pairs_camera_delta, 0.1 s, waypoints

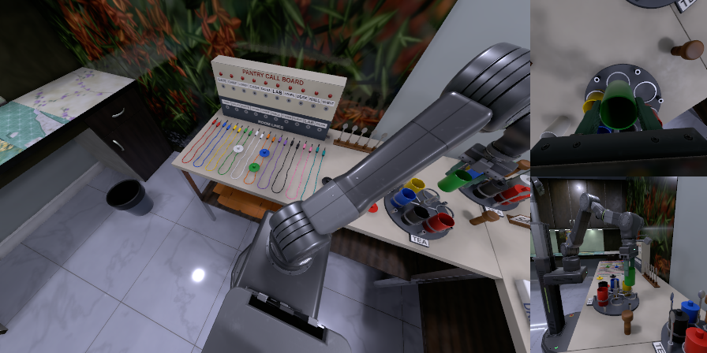R 696 5 636, 0 57 82, 54 69 -48, 52. Base. Camera 699, 0 -57 -82

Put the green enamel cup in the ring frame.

position x=+0 y=+0 z=+0 rotation rx=+0.2 ry=+0.3 rz=-0.1 grip=-11 | base forward=+0 left=+0 turn_left=+0.0
